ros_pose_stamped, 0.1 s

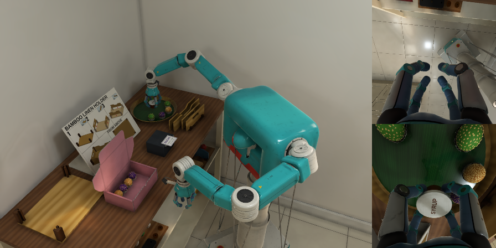R 289 -742 71, 3 4 -100, -5 100 4, 42, tips 0 -27 123, 28 0 123, 0 28 123, -28 0 123. L 458 75 98, 0 0 -100, 0 -100 0, 26, tips 0 20 123, 19 0 123, 0 -19 123, -19 0 123. Base. Camera 861 974 1261, -34 -73 -60, -90 43 -2
right_pose: {position: {x: 0.2893, y: -0.7424, z: 0.0711}, orientation: {x: -0.026, y: 0.999, z: 0.020, w: 0.015}}
right_gripper: {position: 0.0416}
right_thumb: {thumb_x: 0.0000, thumb_y: -0.0272, thumb_z: 0.1230}
right_index: {index_x: 0.0276, index_y: 0.0000, index_z: 0.1227}
right_middle: {middle_x: 0.0000, middle_y: 0.0277, middle_z: 0.1230}
right_ring: {ring_x: -0.0275, ring_y: 0.0000, ring_z: 0.1229}
left_pose: {position: {x: 0.4581, y: 0.0746, z: 0.0983}, orientation: {x: -1.000, y: -0.001, z: 0.001, w: 0.000}}
left_gripper: {position: 0.0256}
left_thumb: {thumb_x: 0.0000, thumb_y: 0.0196, thumb_z: 0.1231}
left_index: {index_x: 0.0193, index_y: 0.0000, index_z: 0.1233}
left_middle: {middle_x: 0.0000, middle_y: -0.0193, middle_z: 0.1233}
left_ring: {ring_x: -0.0194, ring_y: 0.0000, ring_z: 0.1233}
base: {forward: 0.0000, left: 0.0000, turn_left: 0.000}

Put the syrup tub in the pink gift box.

right_pose: {position: {x: 0.3060, y: -0.6930, z: 0.0888}, orientation: {x: -0.023, y: 0.999, z: 0.023, w: 0.015}}
right_gripper: {position: 0.0266}
right_thumb: {thumb_x: 0.0000, thumb_y: -0.0196, thumb_z: 0.1203}
right_index: {index_x: 0.0180, index_y: 0.0000, index_z: 0.1191}
right_middle: {middle_x: 0.0000, middle_y: 0.0161, middle_z: 0.1192}
right_ring: {ring_x: -0.0169, ring_y: 0.0000, ring_z: 0.1195}
left_pose: {position: {x: 0.4583, y: 0.0747, z: 0.0982}, orientation: {x: -1.000, y: -0.001, z: 0.001, w: 0.000}}
left_gripper: {position: 0.0261}
left_thumb: {thumb_x: 0.0000, thumb_y: 0.0198, thumb_z: 0.1237}
left_index: {index_x: 0.0201, index_y: 0.0000, index_z: 0.1234}
left_middle: {middle_x: 0.0000, middle_y: -0.0201, middle_z: 0.1234}
left_ring: {ring_x: -0.0201, ring_y: 0.0000, ring_z: 0.1234}
